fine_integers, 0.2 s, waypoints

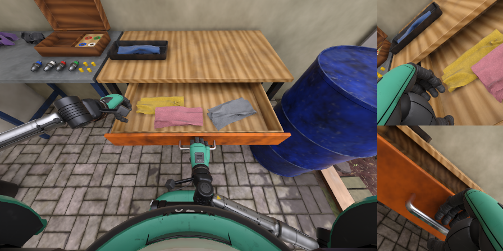R 357 -25 716, 50 0 -87, 87 2 50, 31, tips 15 24 124, 21 70 125, 4 70 125, -12 71 122, -28 73 109. L 461 257 840, 15 -1 -99, -99 0 -15, 39, tips 15 -20 125, 21 -74 125, 4 -74 125, -13 -75 122, -28 -76 109. Base. Head 0 49. Camera 141 0 1256, 54 0 -84, 0 -100 0
35693,-2482,71583,19116,19439,5137,3132,1496,2372,12448,2088,7020,12516,382,6987,12494,-1242,7074,12188,-2787,7277,10947,46142,25683,83998,-21512,21430,-1671,3927,1487,-1979,12461,2126,-7390,12537,418,-7422,12529,-1259,-7460,12154,-2770,-7647,10944,0,0,0,8,8517

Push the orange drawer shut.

35685,-2503,71590,19114,19439,5126,2296,1496,2872,12448,2088,6620,12516,382,6587,12494,-1242,6474,12188,-2787,6777,10947,46147,25680,83987,-21514,21431,-1671,3945,1498,-1957,12462,2123,-7395,12535,421,-7427,12526,-1255,-7448,12149,-2770,-7664,10943,-16,-1,1,11,8518
